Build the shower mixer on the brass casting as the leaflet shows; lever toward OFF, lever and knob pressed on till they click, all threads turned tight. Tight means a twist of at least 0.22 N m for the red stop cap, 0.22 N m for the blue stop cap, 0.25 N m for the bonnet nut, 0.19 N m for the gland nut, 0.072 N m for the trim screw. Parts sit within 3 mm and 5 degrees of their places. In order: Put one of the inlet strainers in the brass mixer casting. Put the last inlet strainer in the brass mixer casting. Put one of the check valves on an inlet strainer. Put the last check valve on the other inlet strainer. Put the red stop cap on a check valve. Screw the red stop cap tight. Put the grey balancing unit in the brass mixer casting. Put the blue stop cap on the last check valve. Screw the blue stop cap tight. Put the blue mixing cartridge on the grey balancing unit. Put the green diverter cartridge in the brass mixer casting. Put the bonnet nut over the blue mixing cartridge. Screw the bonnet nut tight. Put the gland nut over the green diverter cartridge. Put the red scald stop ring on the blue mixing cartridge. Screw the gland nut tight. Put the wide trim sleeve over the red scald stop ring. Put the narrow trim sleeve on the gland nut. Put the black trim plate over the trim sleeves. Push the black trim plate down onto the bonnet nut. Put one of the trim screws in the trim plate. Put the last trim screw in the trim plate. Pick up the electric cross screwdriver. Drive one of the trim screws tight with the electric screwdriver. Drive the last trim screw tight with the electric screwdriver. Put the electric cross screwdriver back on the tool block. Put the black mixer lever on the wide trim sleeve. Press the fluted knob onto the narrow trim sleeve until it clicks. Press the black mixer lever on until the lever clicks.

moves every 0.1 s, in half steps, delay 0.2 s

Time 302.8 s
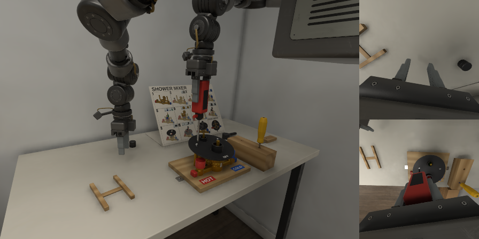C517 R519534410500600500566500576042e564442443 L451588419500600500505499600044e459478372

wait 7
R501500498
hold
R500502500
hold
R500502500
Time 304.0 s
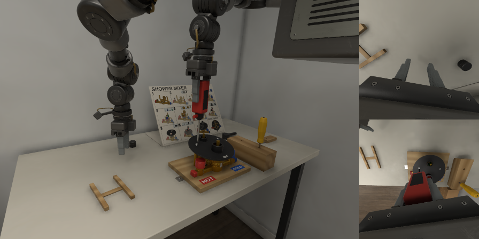C517 R519535410500600500566500576042e564442443 L451588419500600500505499600044e459478372

hold
R501500498
R501500498
hold
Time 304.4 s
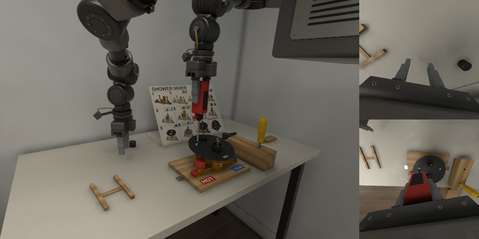C517 R519535410500600500566500576042e564443443 L451588419500600500505500600044e459478372

R502502501
hold
R502502501
hold
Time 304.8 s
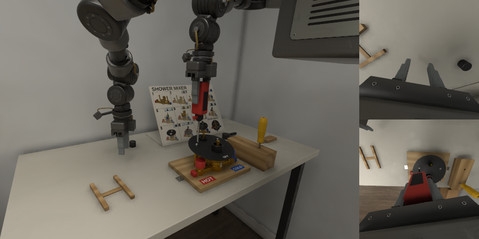C517 R519536410500600500566500576042e564443443 L451588419500600500505499600044e459478372

R500502500
hold
R500498500
hold
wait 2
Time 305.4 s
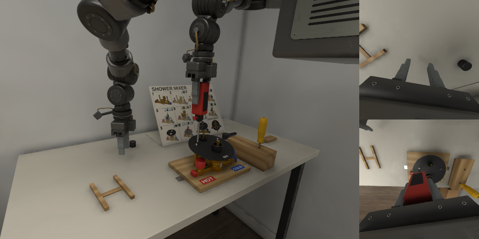C517 R519536410500600500566500576042e564443443 L451588419500600501505499600044e459478372

hold
hold
hold
R500500500
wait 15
R500496500
hold
R500494500
R503492499
hold
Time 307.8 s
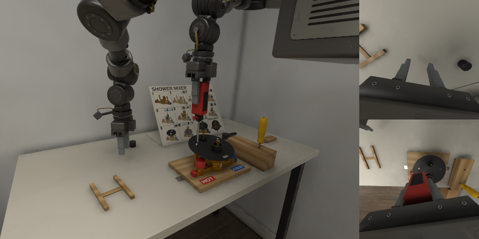C517 R519536410500600500566500576042e564443443 L451588419500600500505500600044e459478372

hold
hold
hold
hold
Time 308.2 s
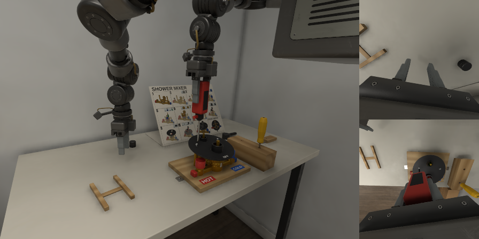C517 R519535410500600500566500576042e564443443 L451588419500600500505499600044e459478372

hold
hold
hold
hold
hold
hold
R500496500
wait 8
R500498500
hold
R503498497501500503500
R505498493503500503500
R504498495
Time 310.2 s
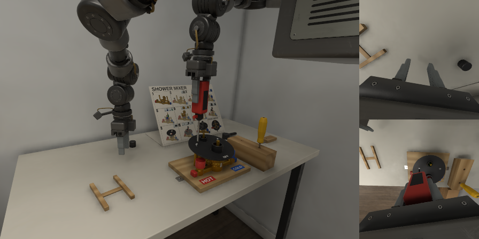C517 R519535410500600500566500576042e564442443 L451588419500600500505499600044e459478372

hold
hold
hold
hold
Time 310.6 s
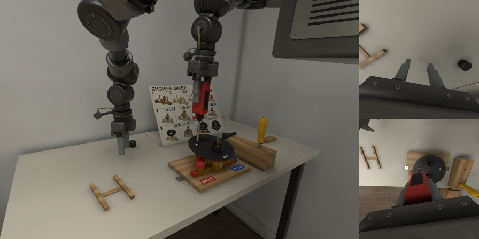C517 R519535410499600502566500576042e564442443 L451588419500600501505499600044e459478372

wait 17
R500500500
R500502500
hold
R502500501
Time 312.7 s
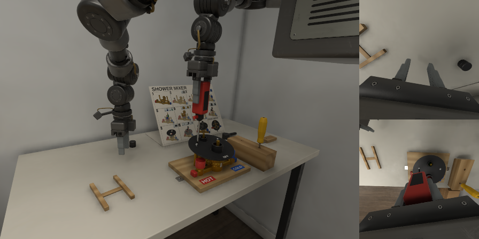C517 R519535410499600502566500575042e564442443 L451588419500600500505499600044e459478372

R503500499
R503502499
hold
R500502500
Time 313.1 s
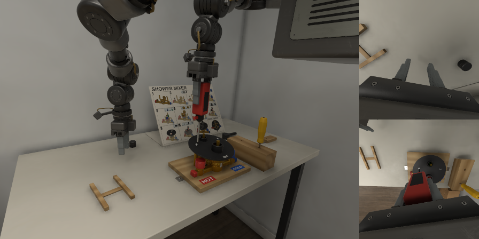C517 R520536410499600502566500575042e564443444 L451588419500600500505499600044e459478372

hold
hold
R500498500
hold
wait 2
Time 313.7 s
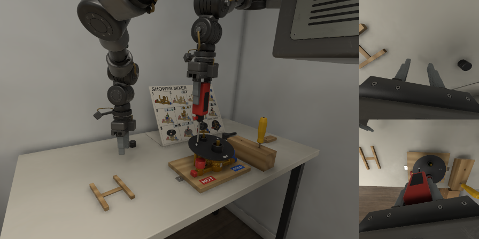C517 R520536410499600502566499576042e564443443 L451588419500600501505499600044e459478372

hold
R500500500
R500502500
R500504500
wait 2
R500506500
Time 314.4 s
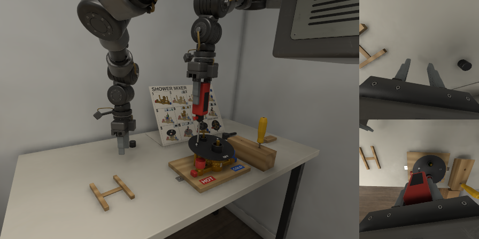C517 R520536410499600502566499575042e564443443 L451588419500600501505499600044e459478372

R502506501
hold
hold
R506504500
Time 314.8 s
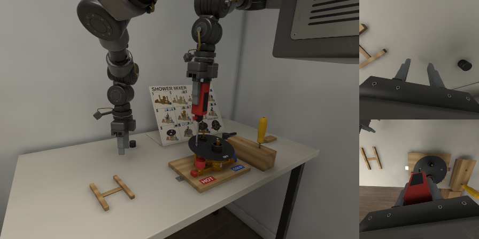C517 R519536410497600502566501576042e564443444 L451588419500600501505499600044e459478372

R505504498
hold
R504506495
hold
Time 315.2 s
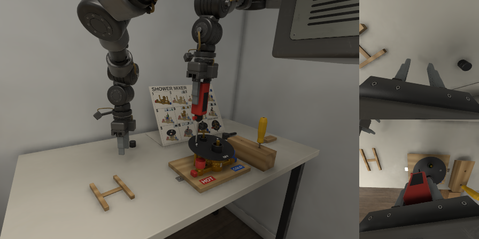C517 R519536410497600503566499575042e564443444 L451588419500600500505500600044e459478372

hold
R502504496
hold
R500506500
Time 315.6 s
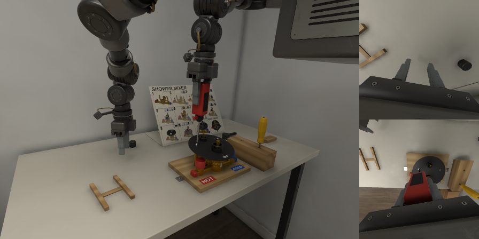C517 R519536410499600503566498575042e564443443 L451588419500600501505499600044e459478372

R500506500
hold
R502504501
hold
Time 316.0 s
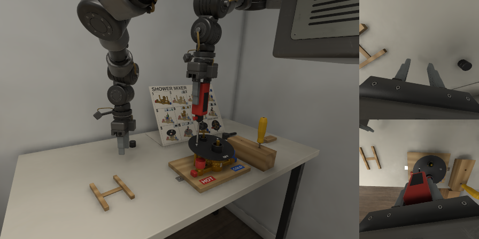C517 R519536410498600501566500576042e564443444 L451588419500600501505499600044e459478372

R504506500
hold
R501498498500500500500
hold
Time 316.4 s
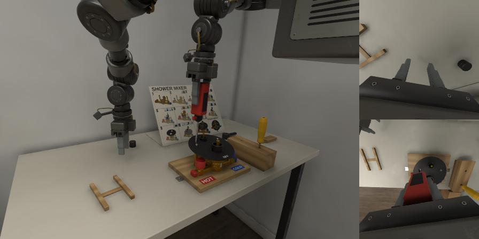C517 R519536410497600503566500575042e564443444 L451588419500600500505500600044e459478372

R499498497497500501500
hold
hold
hold
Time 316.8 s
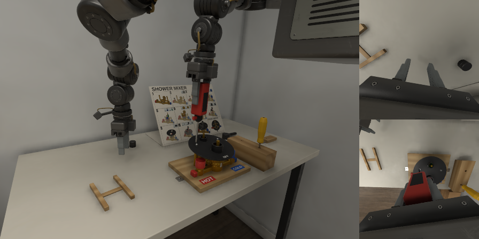C517 R519536410497600502566500575042e564443444 L451588419500600500505500600044e459478372

R500502500
R500504500
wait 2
R500506500
R498506499498500499500
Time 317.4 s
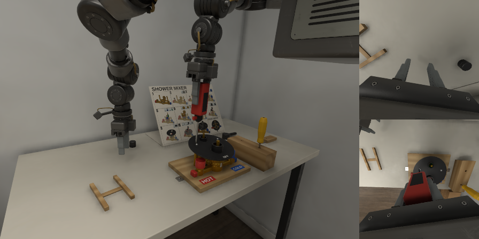C517 R519536410497600503566500575042e564443444 L451588419500600501505499600044e459478372

R498504499
R498504499
hold
R500502500
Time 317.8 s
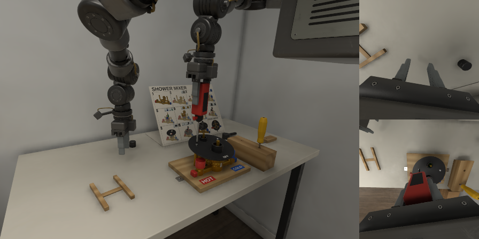C517 R519537410498600503566499575042e564443443 L451588419500600501505499600044e459478372

R501504498
hold
R498504499
R496504500
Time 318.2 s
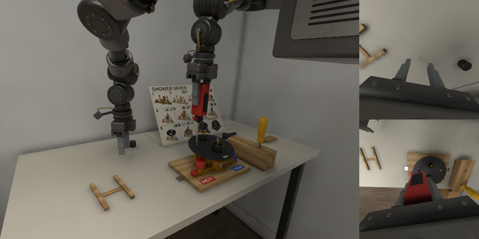C517 R519537410498600502566500575042e564444443 L451588419500600500505499600044e459478372

hold
R497506501
R500504500
hold
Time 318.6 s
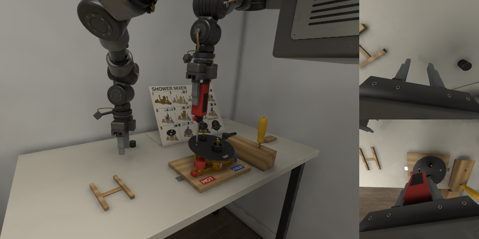C517 R519537410499600502566499575042e564444443 L451588419500600501505499600044e459478372

hold
R497506501
hold
R497504501499500502500
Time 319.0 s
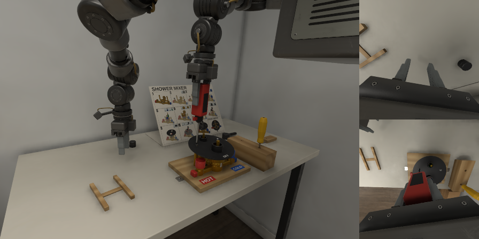C517 R519537410498600502566499575042e564444443 L451588419500600501505499600044e459478372

hold
R497506501
R500506500
hold
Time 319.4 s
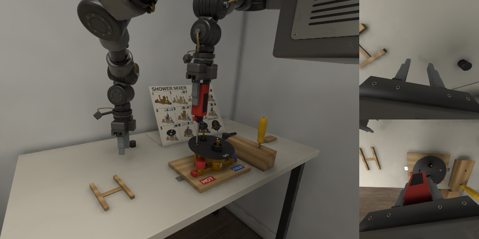C517 R519537410498600502566499576042e564444443 L451588419500600501505499600044e459478372

R500504500
R497504501
hold
R496506500
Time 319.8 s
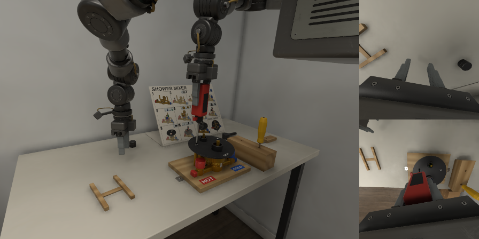C517 R519537410498600502566500575042e564444444 L451588419500600501505499600044e459478372

hold
hold
R500504500
hold
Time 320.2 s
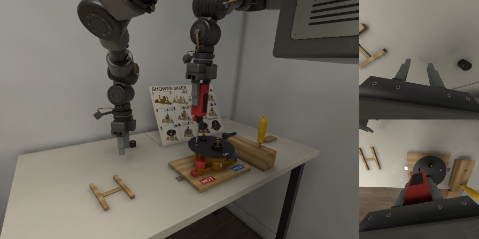C517 R519537410499600502566499576042e564444443 L451588419500600501505499600044e459478372

R499506502
hold
R497504501
R496504500
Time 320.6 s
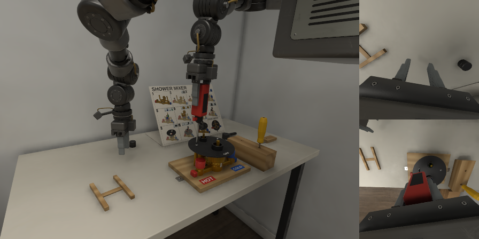C517 R519537410498600502566500576042e564444443 L451588419500600501505499600044e459478372

R496506500
hold
R500506500
hold
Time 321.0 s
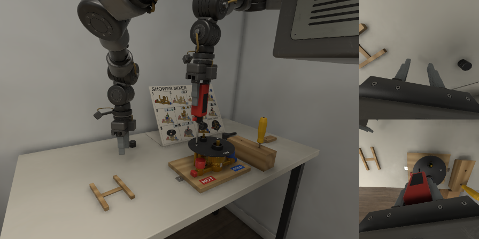C517 R519537410499600502566499576042e564444443 L451588419500600501505499600044e459478372

R499504502
R497504501
R495504502
hold
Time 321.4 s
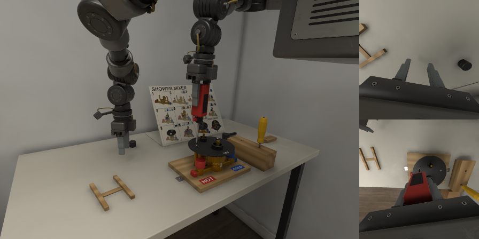C517 R519538410498600502565500576042e564444443 L451588419500600501505499600044e459478372

R496506500
hold
R500506500
hold
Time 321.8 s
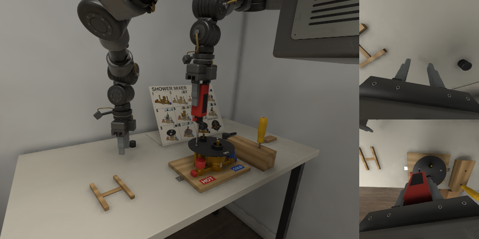C517 R519538410499600502565499576042e564444443 L451588419500600501505499600044e459478372

R500504500
R499504502
hold
R497504501
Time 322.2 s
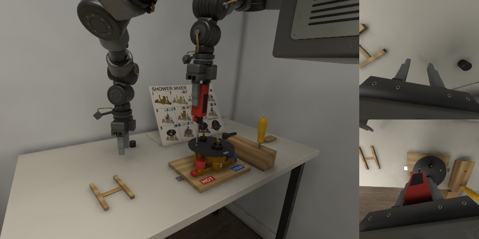C517 R519538410499600502564499577042e564444443 L451588419500600501505499600044e459478372

hold
R500498500500500500500
hold
hold
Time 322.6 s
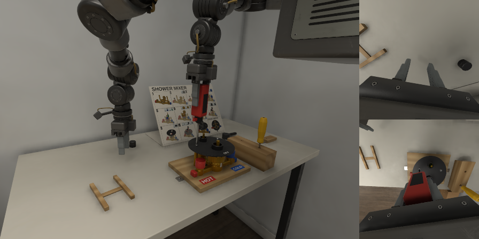C517 R519538410499600502564499577042e564444443 L451588419500600501505499600044e459478372

hold
hold
R503496499
hold
